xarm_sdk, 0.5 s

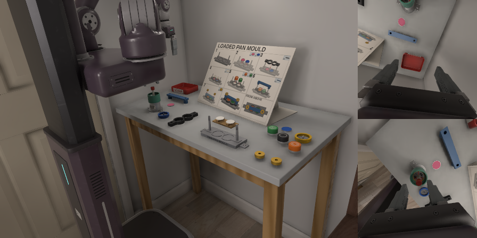R 292 135 140, 0 -1 -100, 91 -41 0, 50. L 487 227 234, 1 0 -100, -8 100 0, 94. Base. Camera -385 -835 449, 59 70 -40, 73 -68 -10
right.set_servo_cartesian([292.2, 134.7, 140.1, -179.9, 0.4, 65.9])
right.set_gripper_position(449)
left.set_servo_cartesian([487.0, 226.9, 234.5, 179.9, 0.5, -175.4])
left.set_gripper_position(850)
base.move(0.0, 0.0, 0.0)

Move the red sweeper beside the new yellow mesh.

right.set_servo_cartesian([296.4, 133.9, 115.7, -179.9, 0.5, 65.4])
left.set_servo_cartesian([487.1, 227.1, 234.2, 179.9, 0.4, -175.4])
